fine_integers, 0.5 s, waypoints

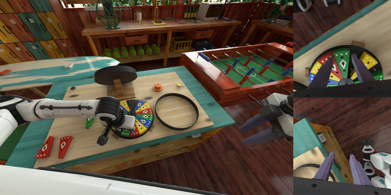R 329 -349 183, 0 0 -100, -96 27 0, 45. L 343 143 56, 16 -1 -99, 5 100 0, 56. Base. Head 7 49. Camera 148 9 558, 65 8 -75, 12 -99 0
32940,-34908,18300,-19024,24964,31,4458,34288,14280,5588,718,29849,-43,5578,0,0,0,1201,8514

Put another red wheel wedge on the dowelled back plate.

32937,-34909,18297,-19026,24963,32,4458,34469,15704,8116,415,29884,-43,4480,-1,-1,-1,1197,8513
